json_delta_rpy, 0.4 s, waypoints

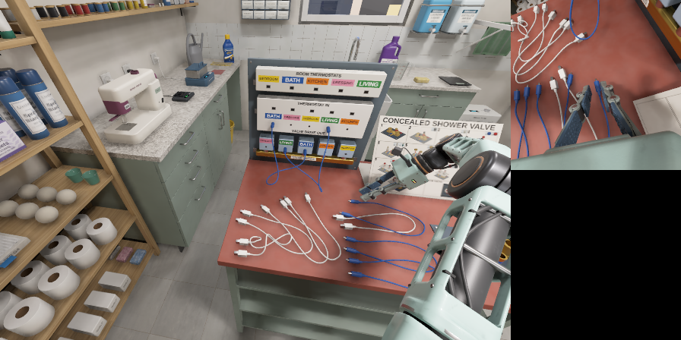R 618 -163 62, 3 61 -79, 100 -5 0, 23. Base. Camera 4 149 636, 76 13 -64, 17 -99 0

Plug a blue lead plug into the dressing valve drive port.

{"arm": {"position": {"x": 2.6, "y": 14.6, "z": -40.5}, "rotation": {"roll": 1.6, "pitch": 0.1, "yaw": 0.8}, "grip": 0.15}}
